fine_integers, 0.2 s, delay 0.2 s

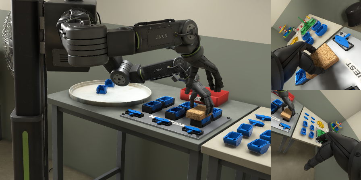R 449 -311 251, 0 0 -100, 91 42 0, 81, tips 13 -10 103, 18 89 104, 3 90 105, -11 90 102, -24 88 86. L 553 43 64, 1 0 -100, -75 66 -1, 55, tips 12 -5 104, 20 -73 106, 5 -73 105, -9 -36 47, -18 -35 43. Base. Camera 144 -1395 553, 10 96 -27, 100 -9 4
44873,-31118,25142,16937,26440,65,8060,1254,-1040,10328,1774,8901,10426,332,8963,10528,-1054,8992,10217,-2366,8785,8575,55274,4344,6412,-12846,28616,-113,5547,1224,-532,10448,1990,-7334,10554,482,-7343,10517,-869,-3608,4675,-1824,-3471,4295,0,0,0

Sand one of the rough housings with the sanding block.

44899,-31139,25133,16944,26440,49,8060,1252,-1034,10330,1776,8898,10428,329,8961,10529,-1056,8989,10218,-2367,8783,8577,58191,1656,6025,-12783,28684,-84,4035,1663,-5076,9118,1800,-4995,10249,442,-5003,9932,-897,-3548,4711,-1770,-3390,4366,-5,17,0
